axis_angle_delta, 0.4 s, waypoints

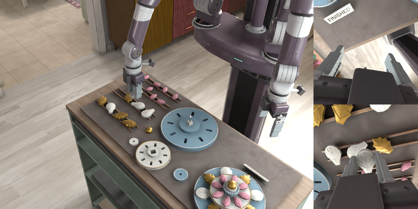R 473 -220 953, -1 -1 -100, -5 -100 1, 40. L 293 326 1040, 0 0 -100, -58 -81 0, 94. Base. Camera 1132 648 1834, -51 -56 -66, -74 67 0

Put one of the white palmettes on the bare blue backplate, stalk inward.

right position: -0.8 10.6 0.3; rotation: -0.01 -0.01 -1.00 28.7; gripper: 3.5
left position: 0.0 0.0 0.0
base: 0.0 0.0 0.0
